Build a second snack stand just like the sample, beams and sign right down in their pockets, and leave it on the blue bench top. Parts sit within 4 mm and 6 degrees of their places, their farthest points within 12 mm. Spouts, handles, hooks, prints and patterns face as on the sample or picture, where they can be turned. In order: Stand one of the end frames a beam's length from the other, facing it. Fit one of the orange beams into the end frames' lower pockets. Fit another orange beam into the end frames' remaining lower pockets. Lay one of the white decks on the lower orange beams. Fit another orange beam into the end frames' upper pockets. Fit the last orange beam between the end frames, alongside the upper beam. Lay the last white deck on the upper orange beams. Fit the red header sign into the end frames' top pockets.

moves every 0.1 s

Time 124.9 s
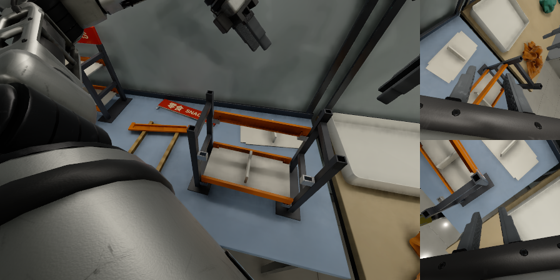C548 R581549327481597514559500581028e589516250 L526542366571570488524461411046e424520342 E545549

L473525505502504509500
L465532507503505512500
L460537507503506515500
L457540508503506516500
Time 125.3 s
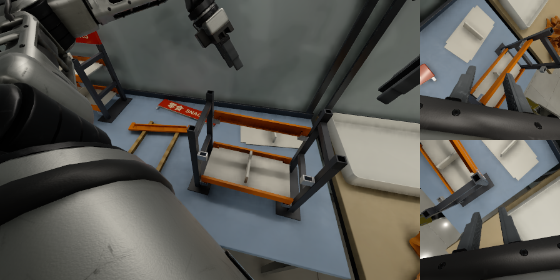C548 R581549327481597514559499581028e589516250 L511556368555582486524469408046e420523339 E545549

L455540508504506516500
L454539507504507516500
L455539507504507516500
L455539508504506516500
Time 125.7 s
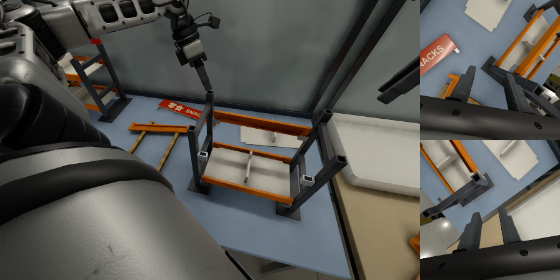C548 R581549327481597514559499581028e589516250 L491574372533594487520480404046e415526336 E545549

L455538509504507516500
L454538508503507516500
L455537508503507516500
L455537508504507516500
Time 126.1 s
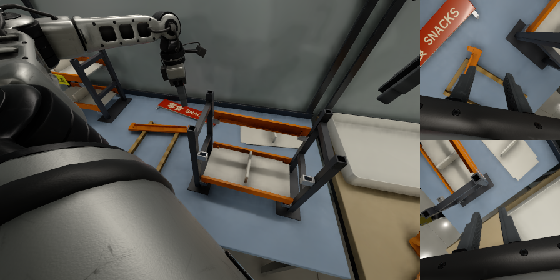C548 R581549327481597514559499581028e589516250 L471590375509599490513489402046e412528334 E545549

L455537508504507515500
L454537508504507515500
L455536508504508515500
L455536508503508516500
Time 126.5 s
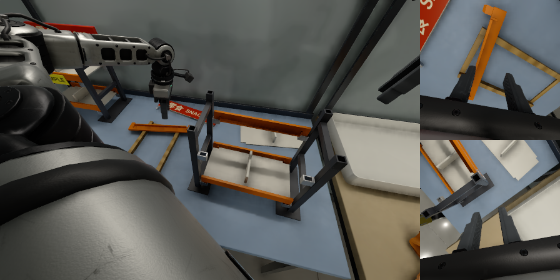C548 R581549327481597514559499581028e589516250 L451606378485599496504496400046e410530333 E545549

L457534508503507515500
L462530507503506513500
L470523505503505510500
L479516504502504507500
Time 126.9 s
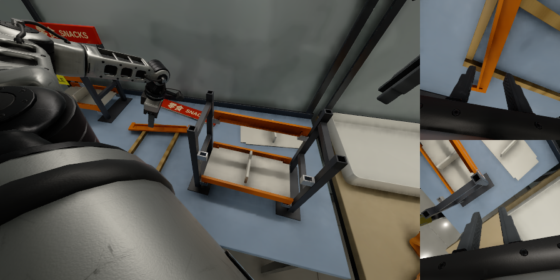C548 R581549327481597514559499581028e589516250 L436618381468595501495500400046e411531333 E545549

L489508502501502504500
hold
hold
L501500500
L500501500
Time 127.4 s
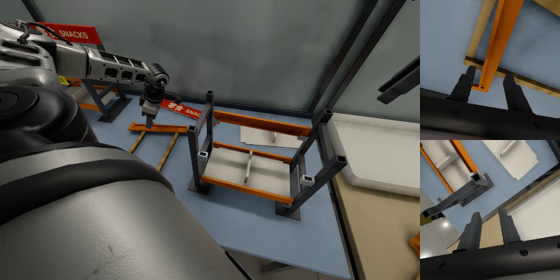C548 R581549327481597514559499581028e589516250 L434620381465594502494500400046e412532334 E545549

R497499500501498499500 L499503500
R493498501502496498500 L498506500
R488495502503492497500 L496511500
R482493502504489495500 L494516500
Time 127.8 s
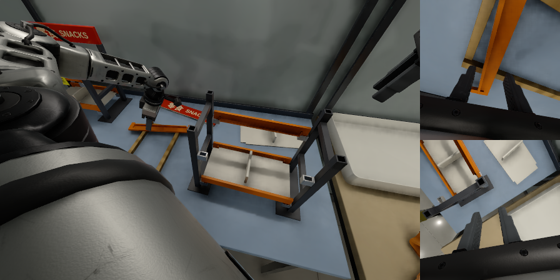C548 R577548327484597516552495585028e589515249 L433623381465594502494500400046e412532334 E545549

R477491502506486493500 L493518501
R474490503507484493506 L493517500
R473490503507484493500 L495513500
R472490503507484493500 L497508500500500500460
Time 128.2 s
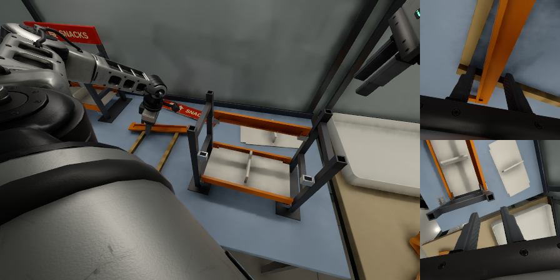C548 R566544328490597523529481594034e588513249 L430629382465594502494500400046e414533336 E545549

R473490504507483493500 L498505500500500500460
R472491505507483493500 L498504499499500500460
R472491505507484492500 L499501499499501499490
R472490504507484492500 L499497499499500499490
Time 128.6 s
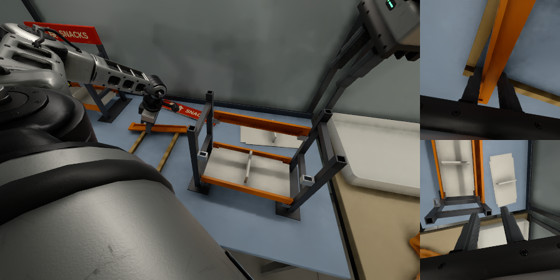C548 R554539330494595532502468595034e587510250 L430629382466594503494501400026e414533335 E545549

R472489504507483493500 L500487498499500499490
R472489503507483493500 L503475497499499498500
R472490503507484493500 L508467494498498496500
R472490503507484493500 L514462489497497492500
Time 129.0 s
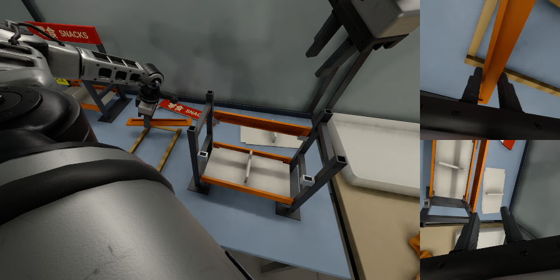C548 R542535331495591540475460588034e583508252 L433618380470595500496498400026e409531332 E545549

R472489504507484493500 L521459485496495488500
R472489503507484492500 L527458481494493486500
R472490503507483492500 L531457481493492485500
R472490504507483493500 L532456482492492485500
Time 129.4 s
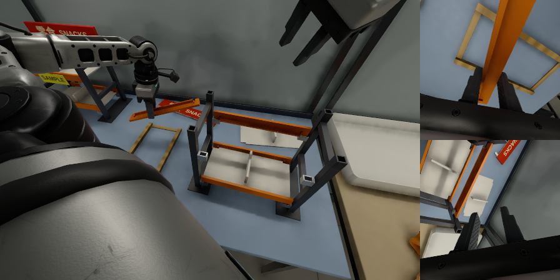C548 R529530333495587549449456574034e579505254 L444599372491599490505490401026e402530325 E545549

R475491503506485494500 L534456483490492486500
R478492502505488494500 L536456483489493487500
R485494502504491496500 L539458483489494487500
R490496501503495498500 L539459482489494488500
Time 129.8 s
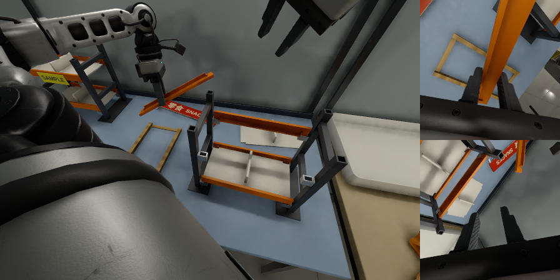C548 R521527334492584554435455561034e575503256 L460581364513596475511473404026e403529326 E545549

R496499500501498499500 L540461479488495490500
R499500500500499500500 L541463476487497490500
L541466474487498491500
L541468473487499491500
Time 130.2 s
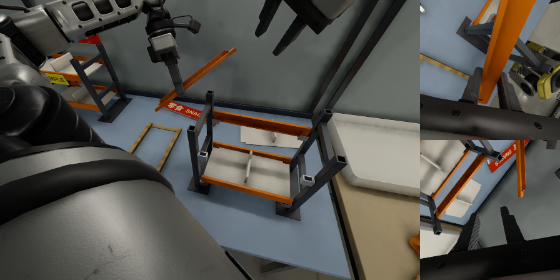C548 R520527334492584554434455560034e575503256 L478565354527587458511454412026e408528330 E545549

L542469471486500491500
L544471471485501492500
R500500500e500500500 L545473472485503492500e522492516
L545475474486504492500
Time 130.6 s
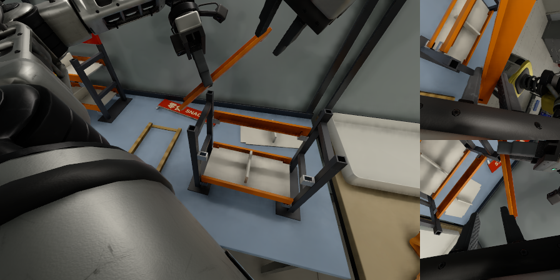C548 R520527334492584554434455560034e575503256 L497552341535572440502435424026e416526337 E545549

L541477477488505492500
L534483481489505493500
L524489488492503495500
L514494494496502497500
